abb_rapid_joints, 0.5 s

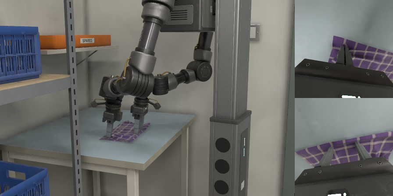R joints 3 -7 -60 77 29 -78 16, 311 59 795, 12 3 -99, -27 96 0, 69. L joints 2 21 -32 94 -41 -71 -86, 377 203 797, 20 0 -98, 32 -94 6, 2. Torso joints 945. Base. Camera -532 1389 1236, 50 -85 -18, -86 -51 -1
T_ROB_R: MoveAbsJ [3.5,-7.0,-60.2,77.1,28.7,-78.4,16.1], vmax, fine, tool0;
T_ROB_R: g_MoveTo 68.8;
T_ROB_L: MoveAbsJ [2.4,21.2,-31.5,94.1,-41.4,-70.6,-85.8], vmax, fine, tool0;
T_ROB_L: g_MoveTo 1.9;
Set_torso [944.6];
Set_base [0.0,0.0,0.0];

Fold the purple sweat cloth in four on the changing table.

T_ROB_R: MoveAbsJ [3.5,-7.0,-60.3,76.7,28.8,-78.2,16.2], vmax, fine, tool0;
T_ROB_R: g_MoveTo 68.9;
T_ROB_L: MoveAbsJ [-0.3,17.4,-22.6,95.1,-44.0,-74.2,-79.7], vmax, fine, tool0;
T_ROB_L: g_MoveTo 3.8;
Set_base [0.1,0.0,0.0];
